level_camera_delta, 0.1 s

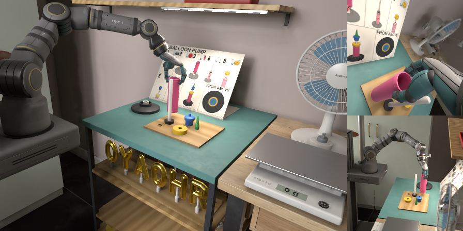R 14 253 990, 0 100 1, 98 0 -22, 40, tips 12 13 105, 18 65 106, 3 65 105. Base. Camera 1300, 2 38 93, 100 -5 0

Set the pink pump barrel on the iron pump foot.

R455483528500502503485t502516497i500490498m500494499 B500500500
